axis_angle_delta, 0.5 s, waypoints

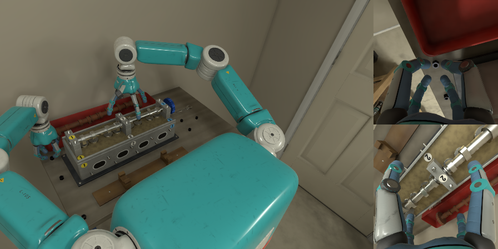R 496 -59 203, 0 0 -100, 100 -2 0, 126, tips 0 -72 123, 73 0 123, 0 73 123, -73 0 123. L 595 216 35, 0 0 -100, 45 -89 0, 29, tips 0 21 123, 21 0 123, 0 -21 123, -21 0 123. Base. Camera -132 300 732, 52 -57 -64, -66 -74 12

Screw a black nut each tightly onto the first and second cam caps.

right position: -1.2 -4.3 1.9; rotation: 0.00 0.01 1.00 6.3; gripper: 9.8; thumb: 0.0 1.7 0.0; index: -2.0 0.0 -0.1; middle: 0.0 -2.0 0.0; ring: 2.3 0.0 0.0
left position: 0.0 0.0 0.0; gripper: 2.8; thumb: 0.0 0.0 0.0; index: 0.0 0.0 0.0; middle: 0.0 0.0 0.0; ring: 0.0 0.0 0.0
base: 0.1 0.0 0.0
